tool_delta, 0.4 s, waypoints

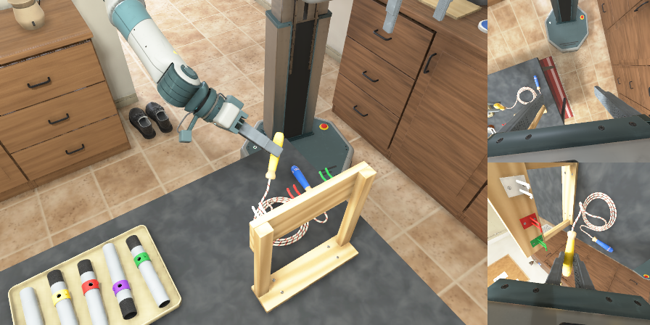R 55 631 582, 76 63 -12, -35 56 75, 22. L 381 434 797, 0 100 0, 93 0 36, 128. Camera 881, -2 76 65, 100 2 0

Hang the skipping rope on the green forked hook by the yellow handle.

R450444491527488564490 L500500500500500500500
